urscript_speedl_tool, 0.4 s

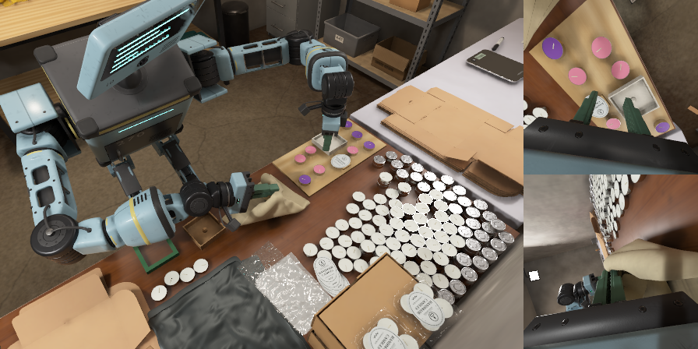R 20 683 536, 92 25 31, -24 97 -8, 3. L 194 714 754, 0 100 1, 16 -1 99, 46. Base. Camera 789, -1 76 65, 100 2 0

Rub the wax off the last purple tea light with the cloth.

speedl(in_tool([0.000, 0.000, 0.000, 0.00, 0.00, 0.00]), a=5) # right
rq_move(246) # right
speedl(in_tool([0.091, -0.213, 0.008, -0.01, 0.00, 1.73]), a=5) # left
rq_move(148) # left
set_base([0.000, 0.000, 0.000])
